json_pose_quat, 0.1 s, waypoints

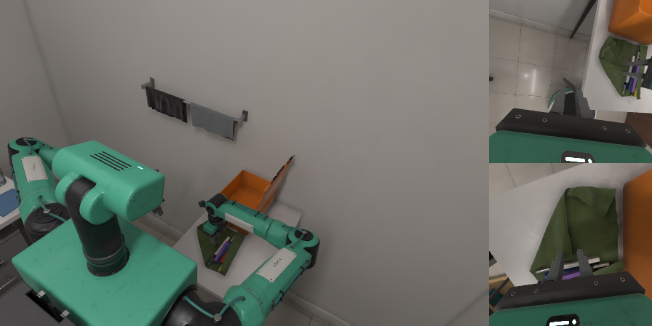R 529 33 40, 1 0 -100, 100 -8 0, 27. L 440 263 146, 25 -16 -95, 0 -99 17, 20. Base. Camera -138 -368 1063, 72 33 -61, 49 -87 10
{"right": {"position": [0.529, 0.033, 0.040], "rotation": [0.000, 0.734, 0.679, 0.003], "gripper": 0.027}, "left": {"position": [0.440, 0.263, 0.146], "rotation": [0.082, 0.988, 0.013, 0.127], "gripper": 0.020}, "base": [0.000, 0.000, 0.000]}

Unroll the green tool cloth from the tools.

{"right": {"position": [0.528, 0.031, 0.030], "rotation": [0.002, 0.708, 0.706, 0.004]}, "left": {"position": [0.450, 0.287, 0.143], "rotation": [0.063, 0.990, 0.008, 0.124]}}
